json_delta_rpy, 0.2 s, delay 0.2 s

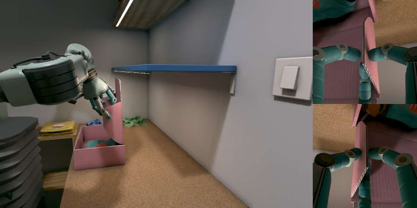R 504 6 213, 41 14 -90, 12 97 21, 13, tips 0 -14 146, 13 8 147, -13 7 146. L 493 294 212, 43 -11 -90, -19 96 -21, 14, tips 0 14 132, 13 -8 132, -13 -7 132. Base. Camera 513 -765 385, 23 96 -17, 97 -23 1

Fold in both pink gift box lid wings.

{"right": {"position": {"x": 1.3, "y": 5.3, "z": -0.3}, "rotation": {"roll": 1.6, "pitch": 0.7, "yaw": -3.5}}, "left": {"position": {"x": 1.6, "y": -4.7, "z": 0.6}, "rotation": {"roll": -1.6, "pitch": 0.5, "yaw": 3.3}, "thumb": {"thumb_x": 0.0, "thumb_y": 1.0, "thumb_z": 1.2}}}
